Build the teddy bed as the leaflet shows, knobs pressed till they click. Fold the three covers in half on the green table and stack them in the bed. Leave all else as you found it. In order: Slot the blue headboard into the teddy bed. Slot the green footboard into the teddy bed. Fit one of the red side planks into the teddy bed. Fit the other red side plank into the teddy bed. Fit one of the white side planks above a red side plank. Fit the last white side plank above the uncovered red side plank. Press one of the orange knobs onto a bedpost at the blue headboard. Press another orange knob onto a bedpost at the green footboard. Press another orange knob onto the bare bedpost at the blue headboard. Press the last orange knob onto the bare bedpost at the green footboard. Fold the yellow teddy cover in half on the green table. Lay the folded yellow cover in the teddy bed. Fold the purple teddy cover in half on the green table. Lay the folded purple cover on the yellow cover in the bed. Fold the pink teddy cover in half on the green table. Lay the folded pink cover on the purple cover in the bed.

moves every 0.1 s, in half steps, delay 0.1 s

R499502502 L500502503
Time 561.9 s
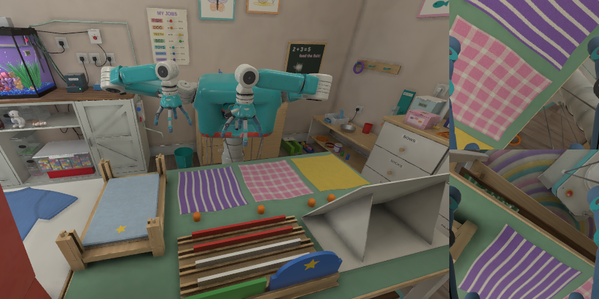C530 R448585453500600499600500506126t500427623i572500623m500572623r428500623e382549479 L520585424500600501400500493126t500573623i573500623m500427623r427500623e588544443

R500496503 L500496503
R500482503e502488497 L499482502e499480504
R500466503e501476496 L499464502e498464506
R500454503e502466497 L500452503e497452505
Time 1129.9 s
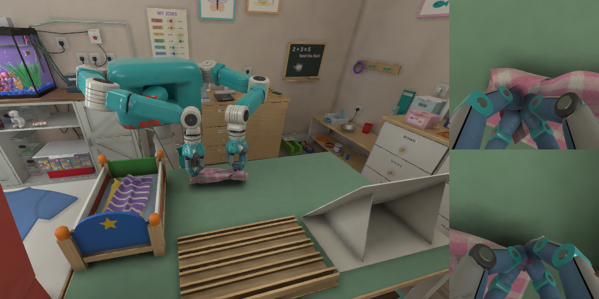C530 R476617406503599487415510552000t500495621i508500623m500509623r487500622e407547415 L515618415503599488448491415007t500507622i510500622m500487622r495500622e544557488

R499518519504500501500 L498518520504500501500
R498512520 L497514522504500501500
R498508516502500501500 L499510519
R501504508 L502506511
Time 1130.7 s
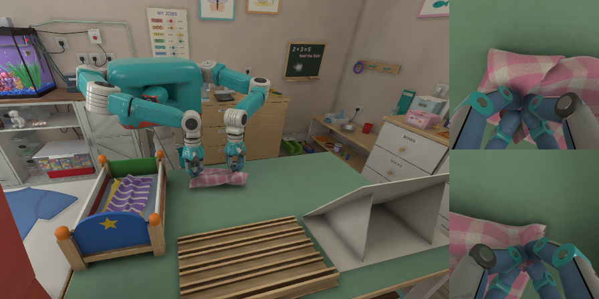C530 R475621411502599490415507552000t500495621i508500623m500509623r487500622e407549414 L514622420503599490448493415007t500507622i510500622m500487622r495500622e546559490

R505502506502506501500 L507504497502504501500
R506500509503508500500 L507506497503508500500
R507500515503510500500 L508508499503512500500
R507500517503514500500 L507508500503514500500
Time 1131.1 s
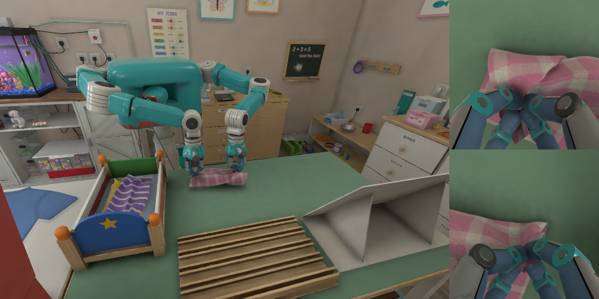C530 R475620413502600491417507556000t500495621i508500623m500509623r487500622e407549415 L515623420502600491444494418007t500507622i510500622m500487622r495500622e546559490

R509500521503516500500 L509508501503514500500
R509500521503516500500 L509508501503516500500
R508502520504516501500 L509508501504516501500
R508506520504514501500 L509508504504514501500
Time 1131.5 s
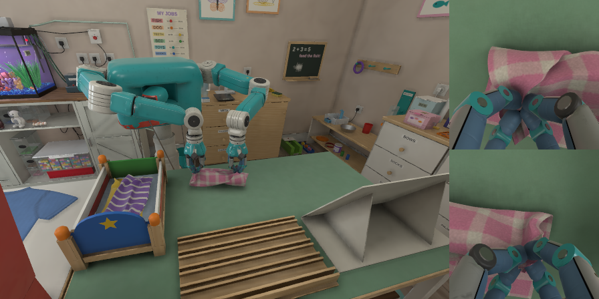C530 R476620417502600492424506564000t500495621i508500623m500509623r487500622e408549415 L516624420502600493436496423006t500507622i510500622m500487622r495500622e546560490

R509508521503510500500 L508508506503510500500
R508510523502510501500 L507508507503510500500
R508512523503510502500 L507510507504510501500
R509512521504510501500 L509512509504510501500
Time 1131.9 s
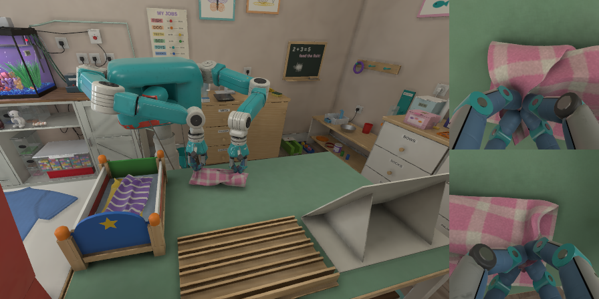C530 R477621422501600495430505571000t500495621i508500623m500509623r487500622e410550417 L517625422501600495429498430006t500507622i510500622m500487622r495500622e546560490

R509514521504510501500 L509512509503510500500
R509514521504510501500 L507510510502510501500
R508514523503510500500 L506510512503510502500
R510514524502508501500 L506510512504508501500
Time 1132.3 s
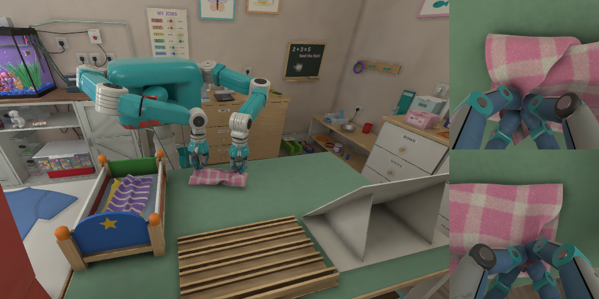C530 R478623427501600498436502576000t500495621i508500623m500509623r487500622e411552418 L518626424501600497424499435006t500507622i510500622m500487622r495500622e547560492

R510514524502506501500 L505510513503508500500
R508514523502506501500 L505510513502508501500
R508516523502506501500 L505510513502506501500
R507518517502506501500 L506512509502504501500
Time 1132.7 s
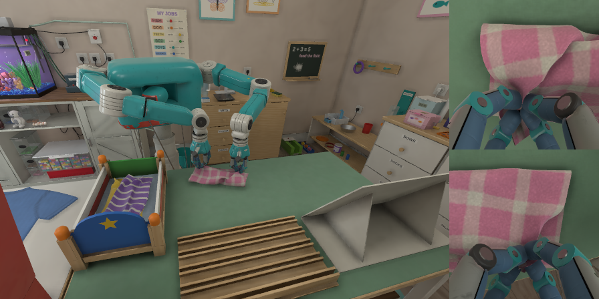C530 R479625433500600499440501580000t500495621i508500623m500509623r487500622e413553420 L519628427500600500420500440006t500507622i510500622m500487622r495500622e548561493

R507520507 L505516506502504501500
R506522502502502501500 L503518502
R504522501 L503520500
R506518499 L504518498
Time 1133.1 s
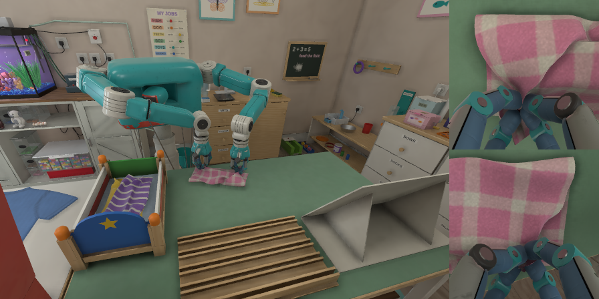C530 R480629436500600500442500582000t500495621i508500623m500509623r487500622e415556422 L519630429500600500418500442006t500507622i510500622m500487622r495500622e549562494

R504514498 L504514498
R504510498
hold
L503504500
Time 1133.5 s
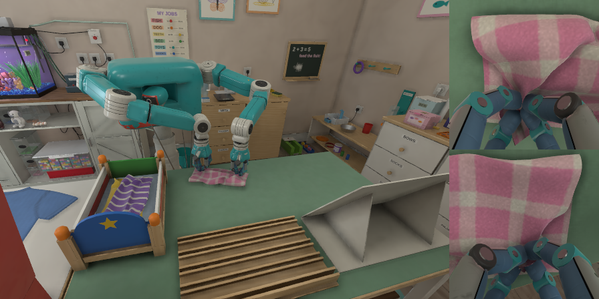C530 R480632436500600500443500582000t500495621i508500623m500509623r487500622e415557422 L519633429500600501418500442006t500507622i510500622m500487622r495500622e548563494

R504502498500500500500
hold
hold
R506502502 L503500502
R505500506 L505498506
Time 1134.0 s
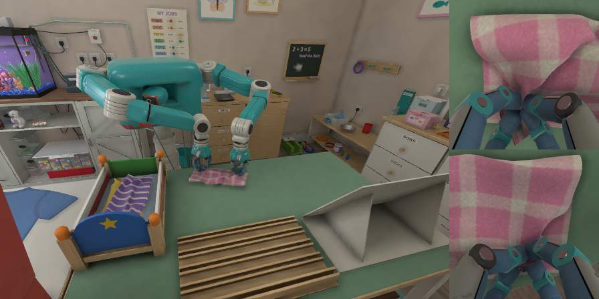C530 R480632436500600500443500582000t500495621i508500623m500509623r487500622e415557422 L519633429500600500418500442006t500507622i510500622m500487622r495500622e548563494

R506500509 L504500508
R506500509t500512492 L504502508t500487491i478500485r521500484
R504502508t500504496i486500490m500485490r513500493 L507502505t500495495i487500491m500514492r512500491
R501502506t500489501i505500498m500504498r498500499 L509502501t500510500i504500498m500498498r492500498
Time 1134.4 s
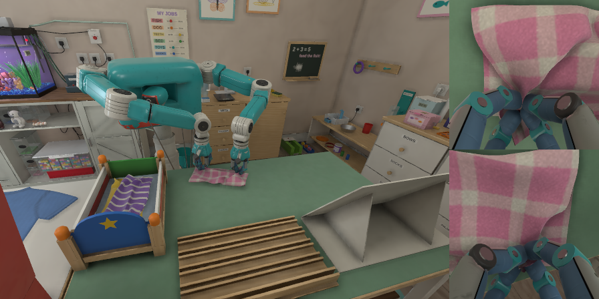C530 R480631438500600500443500582000t500495621i508500623m500509623r487500622e415557422 L520632431500600500418500442006t500507622i510500622m500487622r495500622e549563496

Rt500478502i518500500m500517500r487500501 L510504500t500520502i516500501m500486501r478500501
R501502498t500476503i520500501m500520500r484500502 L510504500t500521502i519500501m500484501r476500501
Ri518500501 Li516500502r480500502
Rt500494500i509500500m500509500r493500501 Lt500506500i508500501m500493501r491500501
